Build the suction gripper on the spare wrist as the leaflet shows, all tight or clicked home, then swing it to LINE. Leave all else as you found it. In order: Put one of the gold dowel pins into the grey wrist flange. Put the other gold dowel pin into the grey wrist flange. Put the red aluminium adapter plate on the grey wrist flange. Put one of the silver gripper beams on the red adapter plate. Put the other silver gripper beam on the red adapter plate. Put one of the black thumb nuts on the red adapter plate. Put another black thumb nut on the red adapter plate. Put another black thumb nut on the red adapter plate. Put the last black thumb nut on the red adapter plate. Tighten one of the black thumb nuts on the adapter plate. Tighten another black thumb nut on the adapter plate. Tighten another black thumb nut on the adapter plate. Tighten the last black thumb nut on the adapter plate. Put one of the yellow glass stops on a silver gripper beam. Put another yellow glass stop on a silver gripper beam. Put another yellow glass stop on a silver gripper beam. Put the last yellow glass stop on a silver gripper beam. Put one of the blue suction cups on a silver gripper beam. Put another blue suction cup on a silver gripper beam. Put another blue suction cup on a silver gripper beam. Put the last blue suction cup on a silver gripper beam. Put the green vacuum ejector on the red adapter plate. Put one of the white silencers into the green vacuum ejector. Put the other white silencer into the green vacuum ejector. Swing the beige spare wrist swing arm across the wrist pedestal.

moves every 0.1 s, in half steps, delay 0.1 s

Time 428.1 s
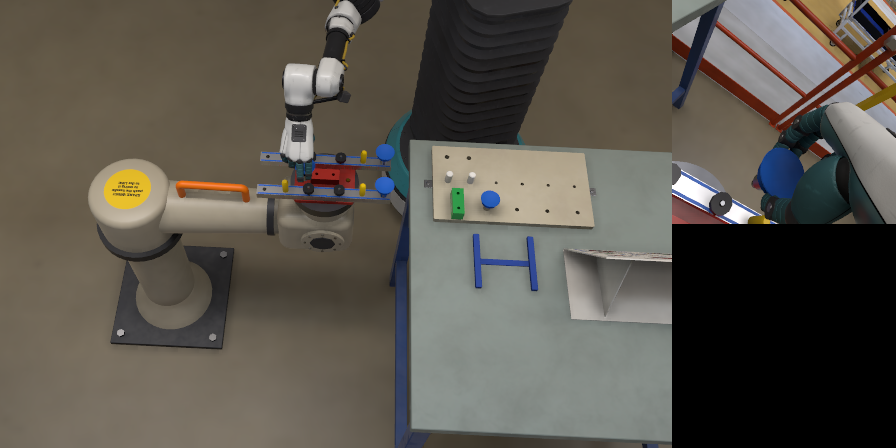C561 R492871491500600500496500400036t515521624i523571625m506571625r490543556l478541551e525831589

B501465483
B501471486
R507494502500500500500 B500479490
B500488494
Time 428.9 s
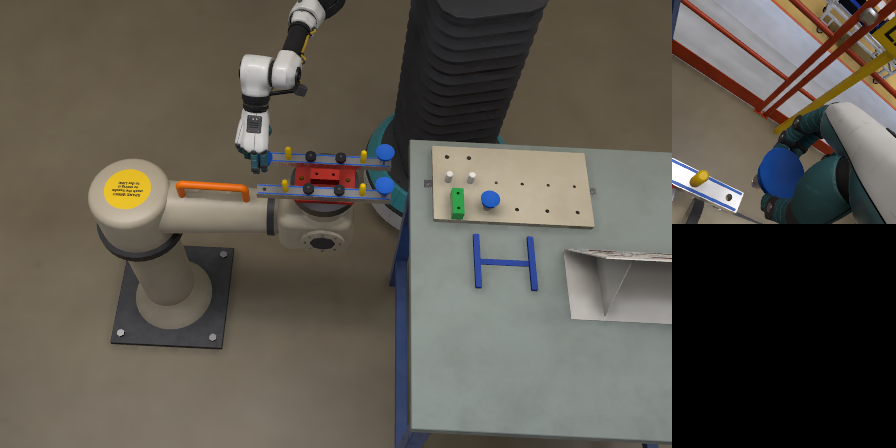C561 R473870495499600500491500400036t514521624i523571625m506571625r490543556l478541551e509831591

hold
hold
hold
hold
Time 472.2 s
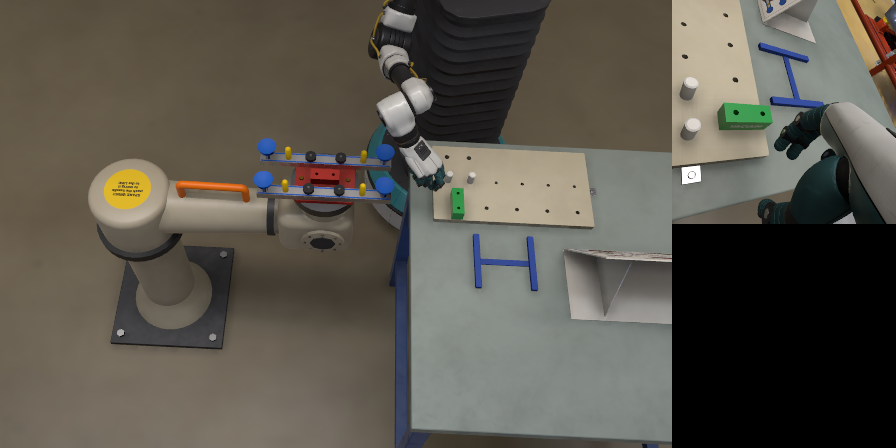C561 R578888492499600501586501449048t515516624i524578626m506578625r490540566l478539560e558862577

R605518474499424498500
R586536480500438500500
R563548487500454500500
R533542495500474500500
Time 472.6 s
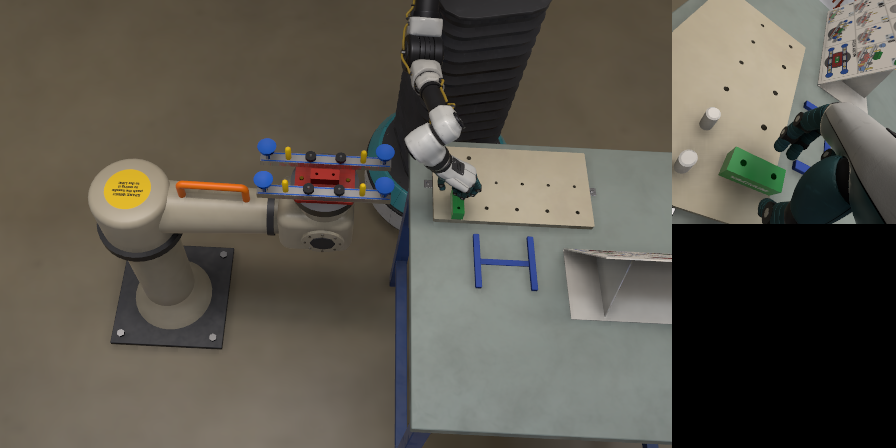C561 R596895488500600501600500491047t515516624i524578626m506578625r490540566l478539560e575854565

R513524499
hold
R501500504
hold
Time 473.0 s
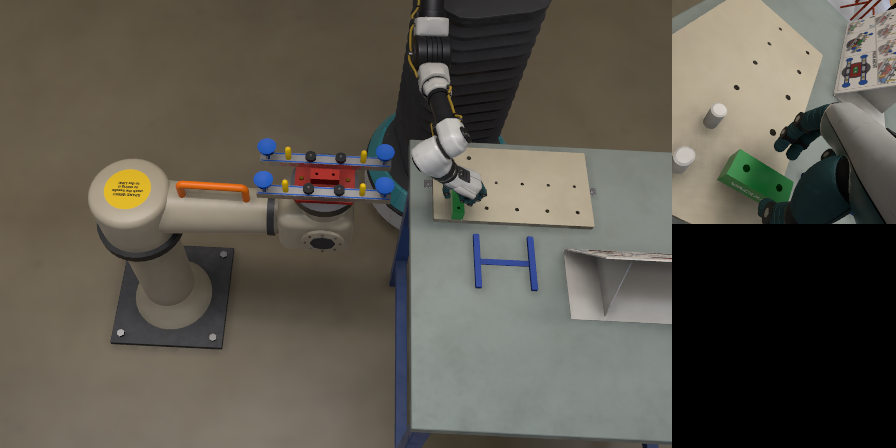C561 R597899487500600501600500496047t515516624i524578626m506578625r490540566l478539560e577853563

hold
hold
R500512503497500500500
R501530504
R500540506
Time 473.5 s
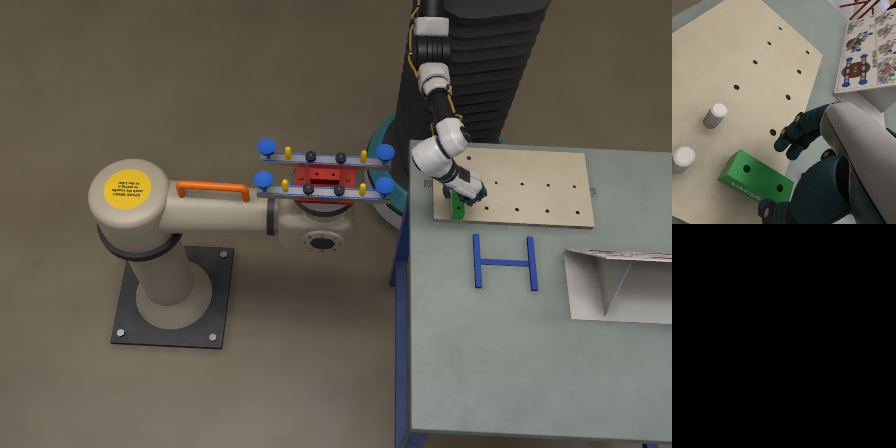C561 R597901487500600500600500495047t515516624i524578626m506578625r490540566l478539560e577853564

R503536503t500505500i500495500m500495500
R501526502
R501514502i500494500m500495500
R501502502t500504500i500494500m500495500
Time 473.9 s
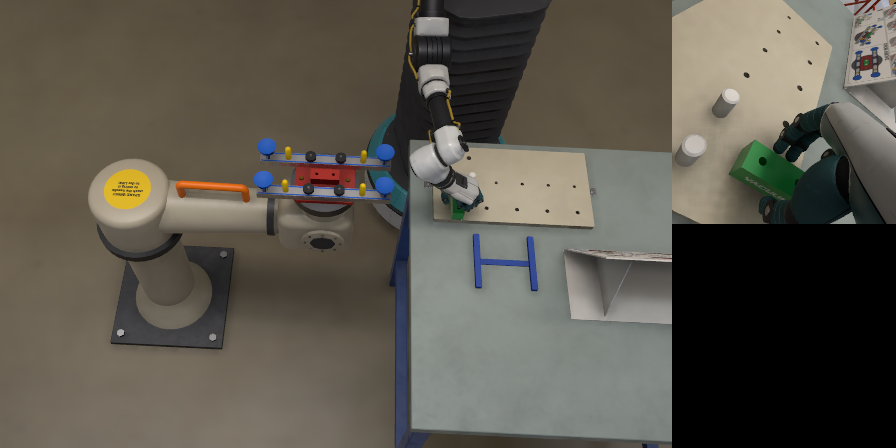C561 R597908488500600500600500495038t515520624i524573626m506573625r490540566l478539560e577853564

Rt500504500i500494500m500495500
Rt500504500i500494500m500495500
Rt500504500i500494500m500494500
Rt500504500i500499500m500499500
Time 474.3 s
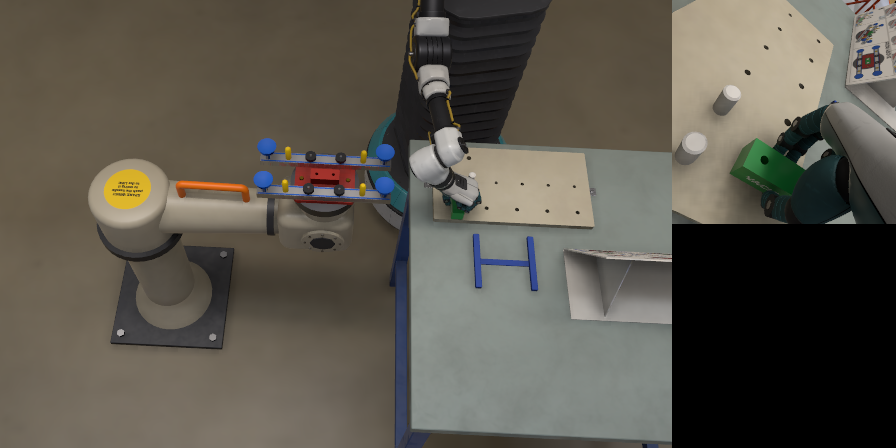C561 R597908488500600500600500495029t515524624i524568626m506568626r490540566l478539560e577853564

Rt500500499i500498499m500499499
Rt501510498i499493498m500495498r500500498l500500498
Rt501519495i498488497m499489496r500500497l501500497
Rt502526492i498485496m499487495
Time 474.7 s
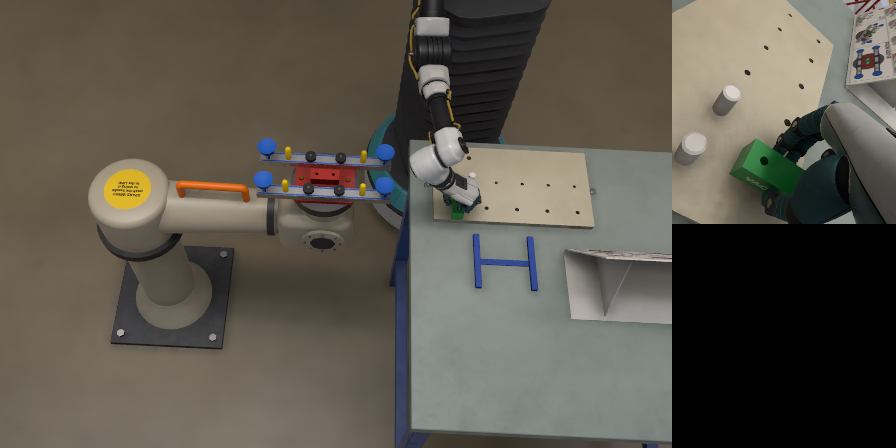C561 R597908487500600500600500495026t515526624i524566626m507567625r490540565l478539559e577853564

R500480503m499487495r500500497l501501497
R500450503i498485495r500500497
R497422503500502500500l501500498
R491412505500504500500r500500497l500500498
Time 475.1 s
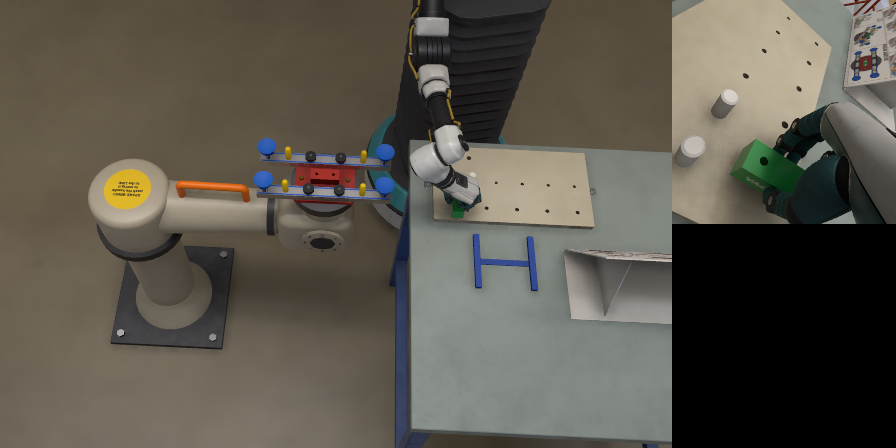C561 R597903488500600499600500495024t515526624i524565626m506566625r490540562l479540556e576854565

R477412510500512500500
R457414514500524500500i498486496r500500497l500500498
R429426519500538500500
R403444523500552500500r500501498l500501498
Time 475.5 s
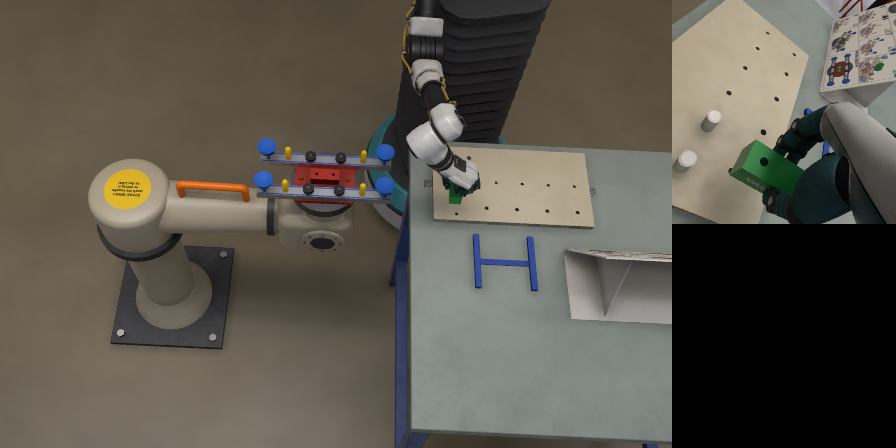C561 R591886489500600499599500484024t515526624i524565626m506566625r491540559l479540553e567857568

R383468528502560499500
R373484531502566499500
R369492532500568500500r499501499l500501499
R370496531500570500500
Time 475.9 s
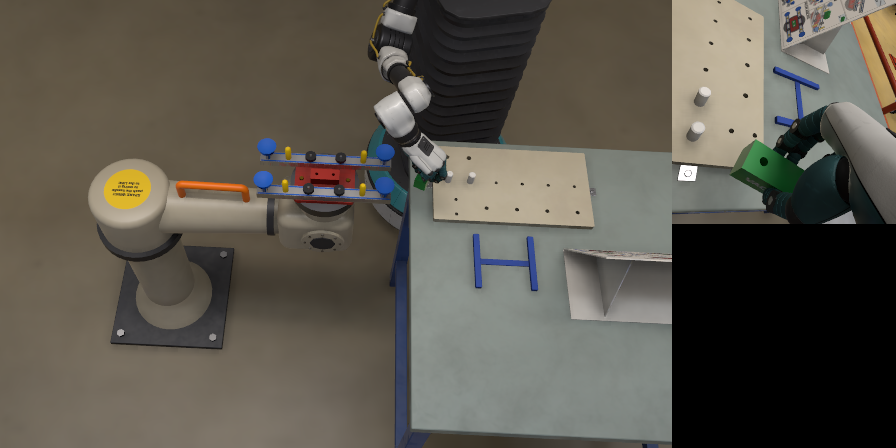C561 R567881494500600500583500445024t515526624i524565626m506566625r491541557l479541552e542859582

R368496531500570500500
R368496531500570500500r500501499
R369498532500570500500
R372500533500568500500
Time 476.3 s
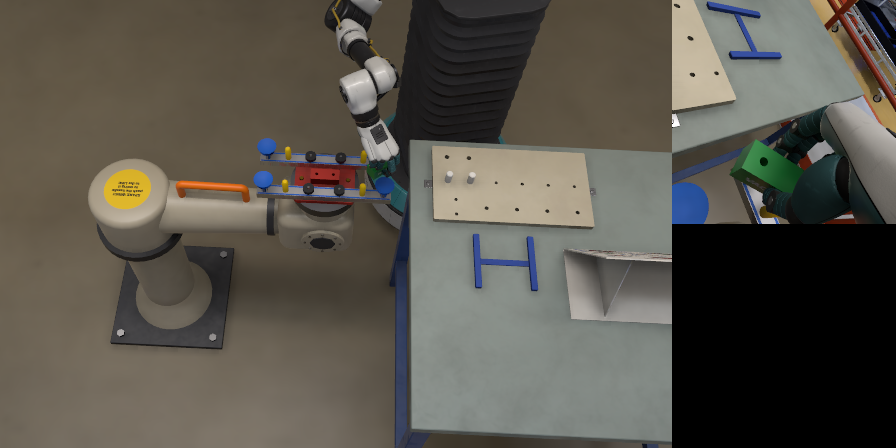C561 R540881500500600500548500412024t515526624i524565626m506566625r490542556l478541551e516848600

R382508529500564500500
R394520524500558500500
R415540518500546500500
R444558512500532500500
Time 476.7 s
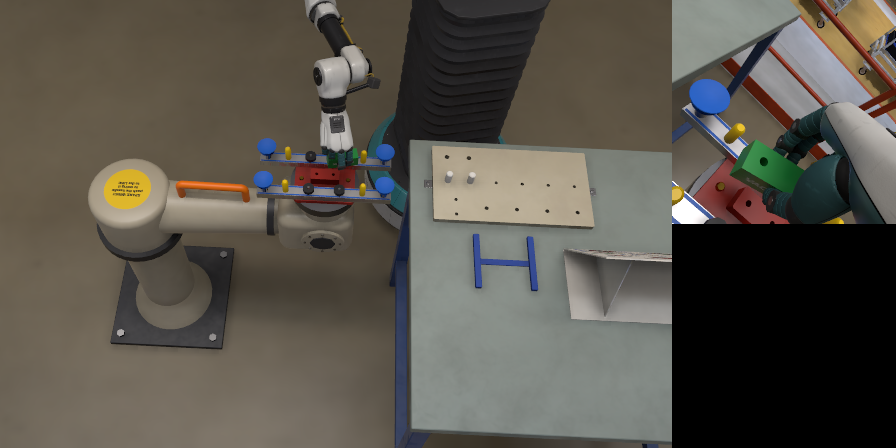C561 R516884505500600500507500400024t515526624i524565626m506566625r490542556l478541551e504833610

R471558507500518500500
R490540504
R498518501
hold
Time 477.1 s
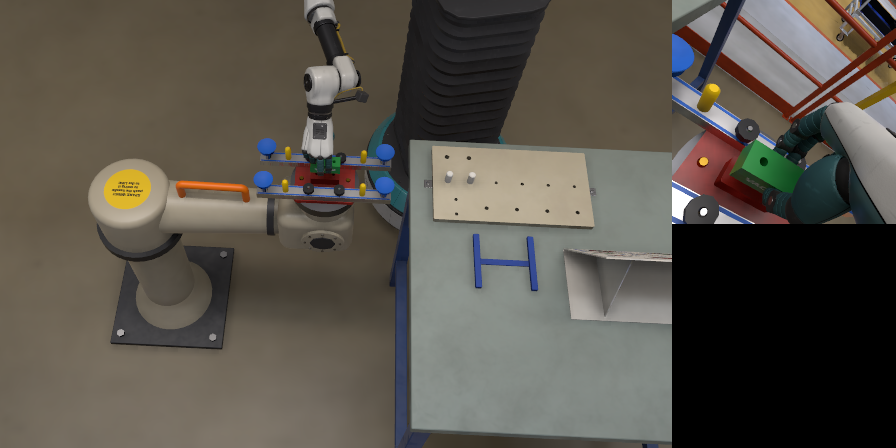C561 R510894506500600500496500400024t515526624i524565626m506566625r490542556l478541551e507840612

hold
hold
R503502500503502500500
R503508500
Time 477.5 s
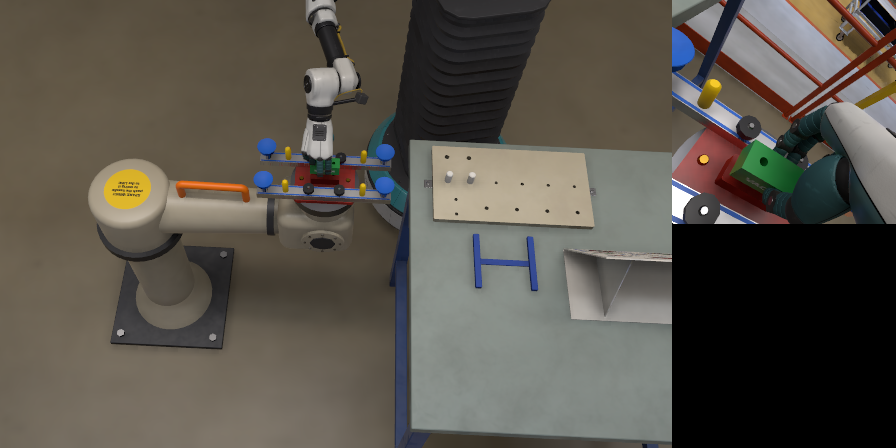C561 R510895507500600500496500400024t515526624i524565626m506566625r490542556l478541551e508841611

R504514499503500497500
R503512500502500499500
R503508500
hold
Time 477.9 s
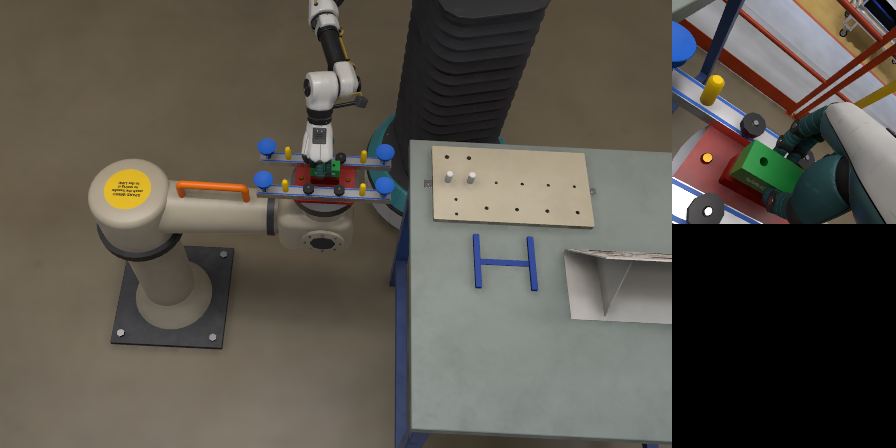C561 R511898506501600502496502400024t515526624i524565626m506566625r490542556l478541551e510844611

hold
hold
R501500502
R501506502
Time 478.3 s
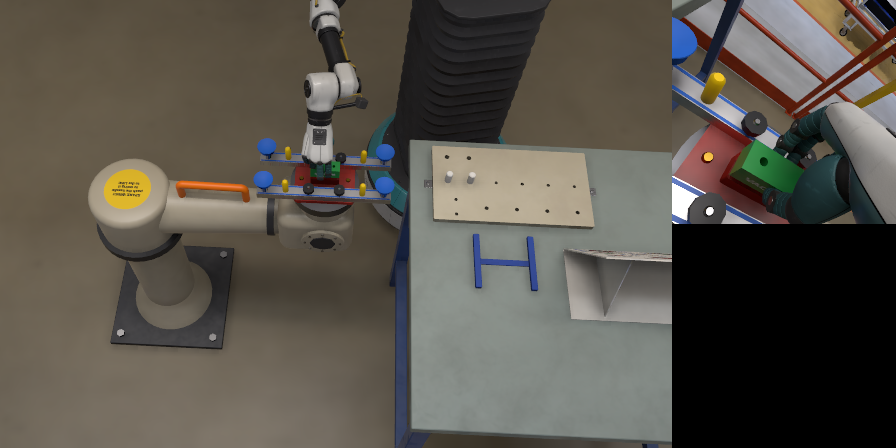C561 R511898506501600502496502400024t515526624i524565626m506566625r490542556l478541551e511845611

R503510500
R503510500
R503508500
R501512502
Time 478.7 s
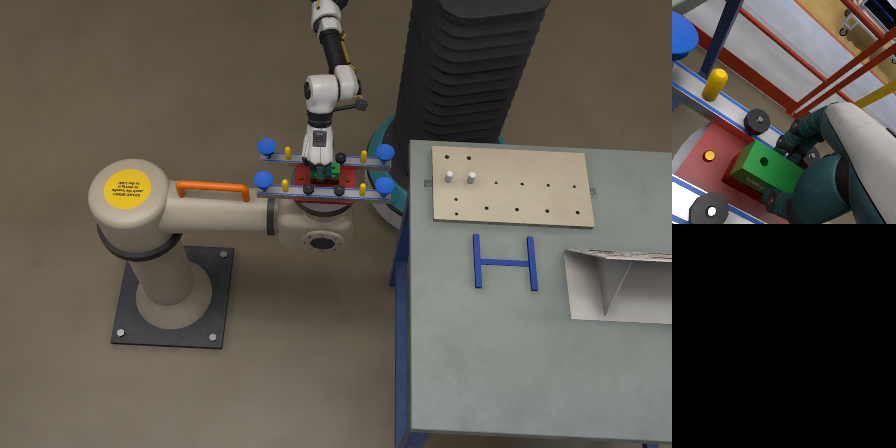C561 R511900506501600501496501400024t515526624i524565626m506565625r490542556l478541551e512847610

hold
Rt502526491m500489496
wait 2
R501500502
R501492502
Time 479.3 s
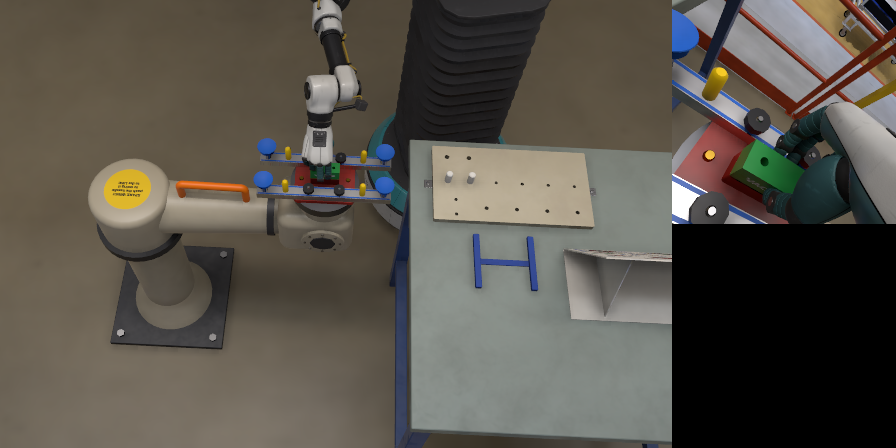C561 R511900506501600501496501400024t515526624i524565626m506565625r490542556l478541551e512847610

R503490500
hold
hold
R503494500t501520494i499489497m500492497
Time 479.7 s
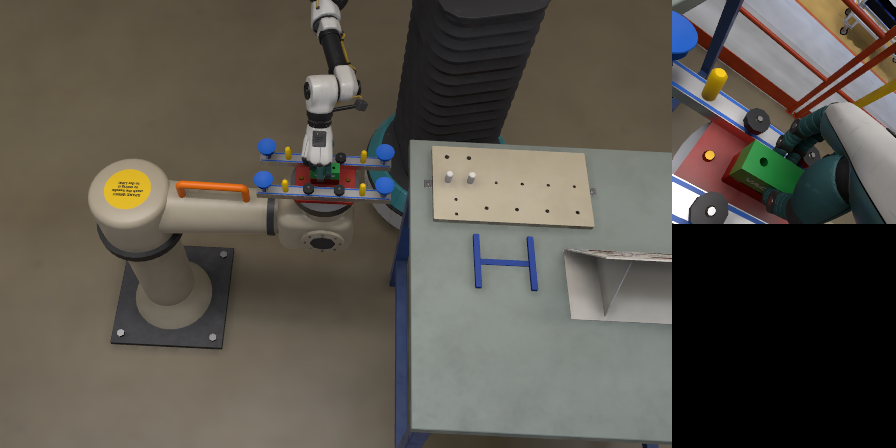C561 R510900506501600502495502400024t515526624i524565626m506566625r490542556l478541551e512846611

R503496500t500507499i500496499m500497499
Rt500499500i500501500m500501500
R504492502t500497500i499503500m500503500
R504466502t500496500i499505500m500505500
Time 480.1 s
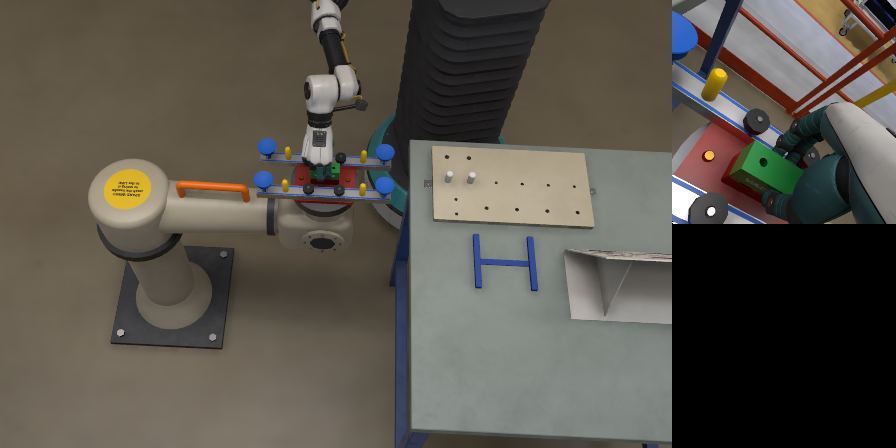C561 R511900506501600502495502400029t515523624i524567626m507567625r490542556l478541551e512846611

R511438501500496500500t500499500i500503500m500502500r500499502l500499501
R540432503500486500500t500497500i500505500m500504500r500498503l501498502
R576444505500476500500t500499500i500503500r500498506l501498505
R610464505500466500500r500500504l500500504
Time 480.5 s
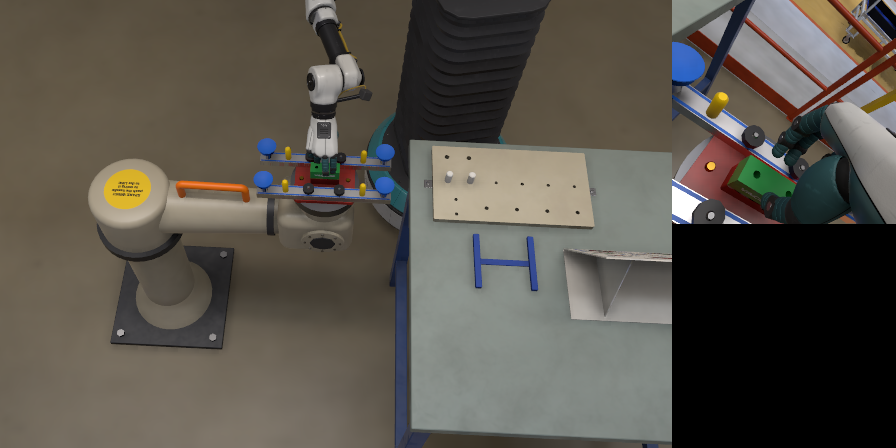C561 R518889507501600501504501400036t515521624i523572626m507572625r490540559l479539553e507838611

R627480503500462500500t500501500i500500499r500500503l500500503
R637492502500458500500r500500502l500500502
R640496502500456500500i500499500m500499500r500500502
R643498502500454500500r500500502l500500502
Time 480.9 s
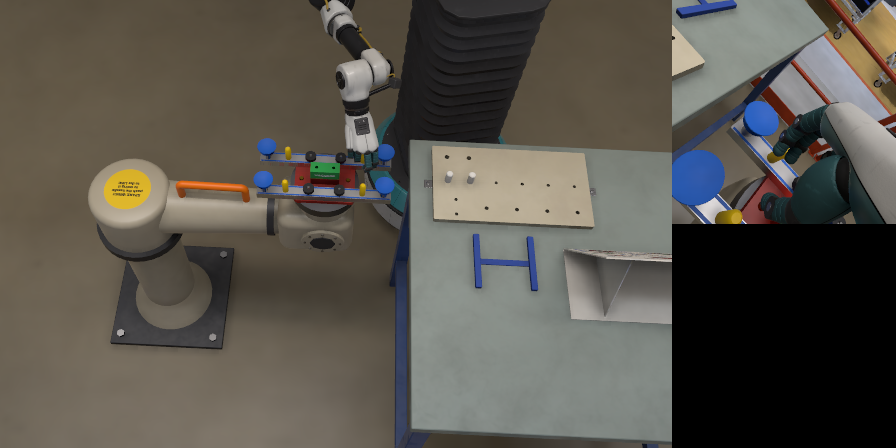C561 R544887507500600501531501405036t515522624i523572625m507573625r490540563l478539557e520854606

R643498502500454500500i500501500r500500503l500500503
R640498502498456501500t501505499i500498499m500498499r500500502l501500501
R639500504497456500500t500501500i500499500m500499500l501500501
R632508505499458498500t501505499i500497500m500498499r500500499l501500499
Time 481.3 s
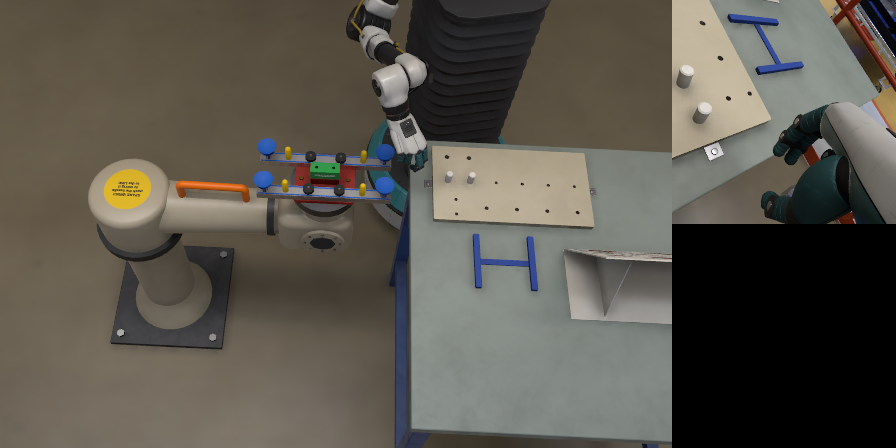C561 R571887508499600500559500419032t515524624i523571625m507571625r490541566l479539559e547870598

R620520504500462500500t500498500i500501500m500501500r500500501l500500501
R598538502500470500500t500499500i501500500m500500501
R571552502500478500500m500500501r500500501
R540546503500486500500
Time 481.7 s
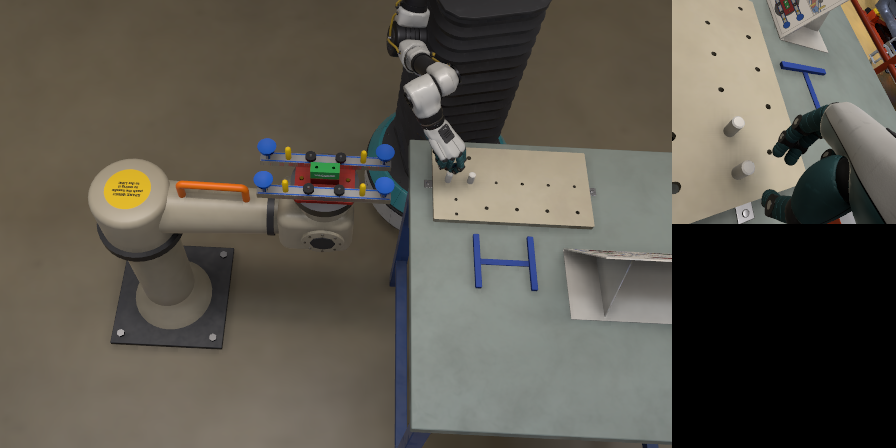C561 R591894508500600500575500434032t515524624i524571625m507571626r490540566l479539560e569875595

R515526502
R503508503
R500502503
hold
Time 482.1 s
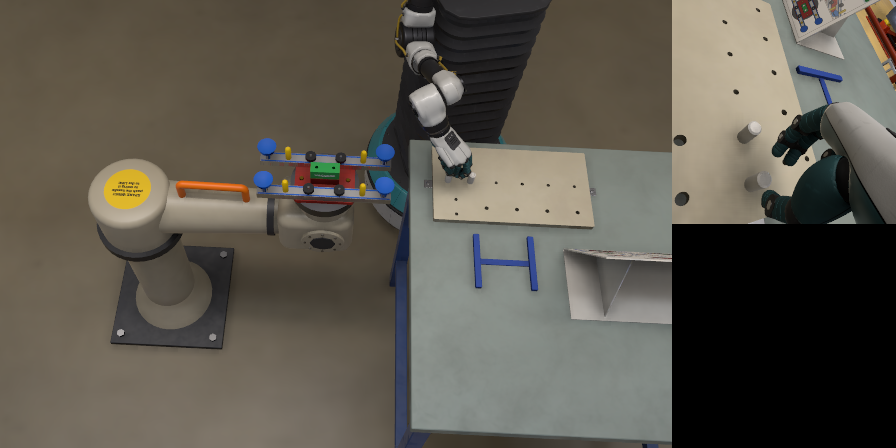C561 R593898508500600500577500436032t515523624i524571625m507570626r490540566l479539560e571875596

hold
hold
R501512502
R501528502
R501538502
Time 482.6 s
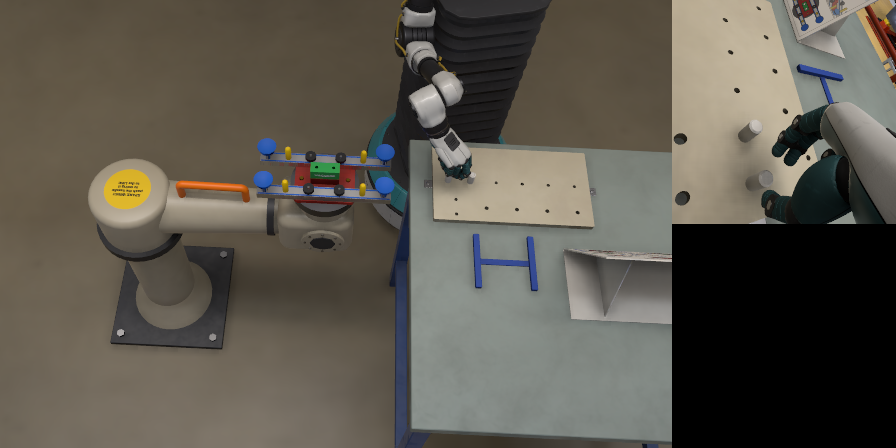C561 R593901508500600500577500436032t515523624i524571625m507570626r490540566l479539560e571875597

R501538502t500504500i499495500m500494499
R503526500
R504514502i500495500m500495500
Rt500503500i500495500m500496500
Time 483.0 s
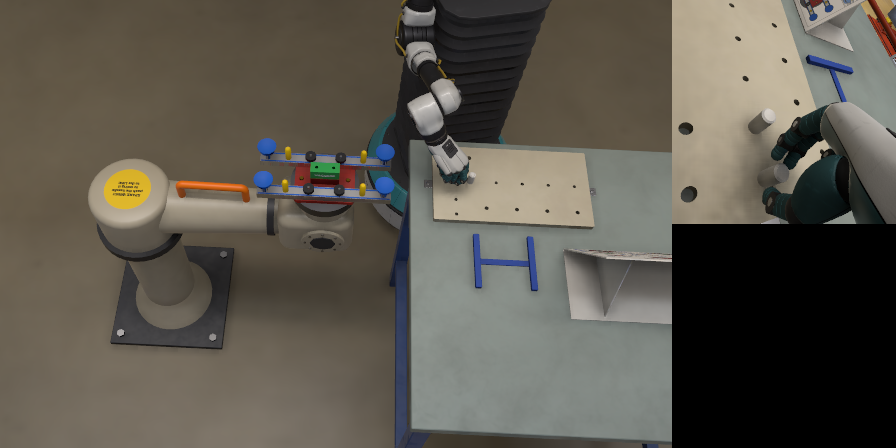C561 R593907508500600500577500436023t515527624i523566625m507565625r490540566l479539560e572876598

Rt500503500i500495500m500496500
R501498502i500495500m500495500
Rt500503500i500495500m500495500
Rt500503500i500495500m500495500
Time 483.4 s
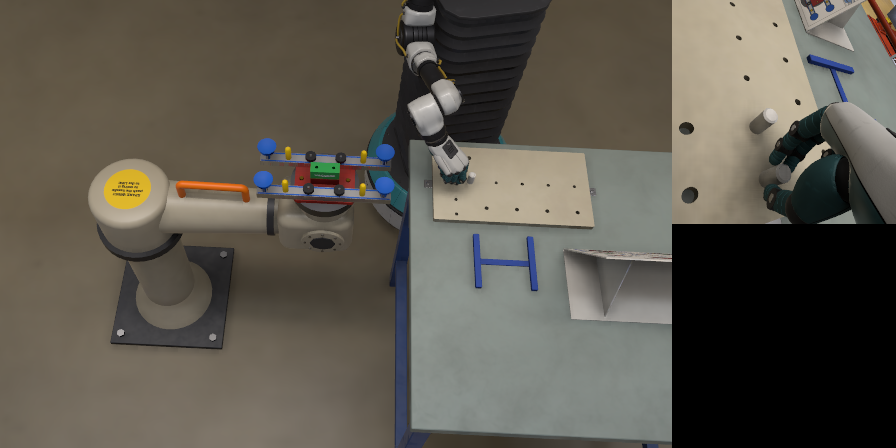C561 R593907508500600500577500436015t515530624i524560625m507559625r490540566l479539560e572876599

Rt500503500i500495500m500495500
Rt499500500i500499500m500499500
Rt500506498i499498498m499498498r500500499l500500499
Rt501513496i499495498m499495497r500500497l500500497
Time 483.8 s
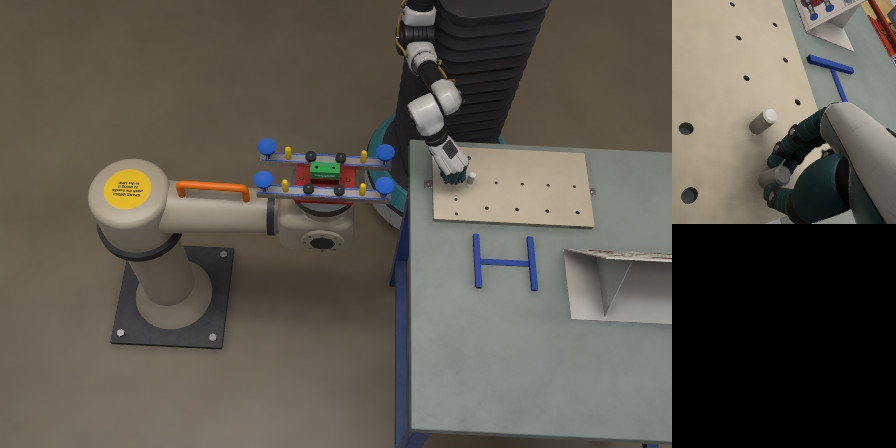C561 R593907508500600500577500436013t515530624i524558625m507558625r490540566l479539560e572876599

Rt502516495i499493497m499493496l501500497
Rr500500497
R500496503i498492497m500493497r500500497l501501498
Rt501509498i498495499m500495499l500500498
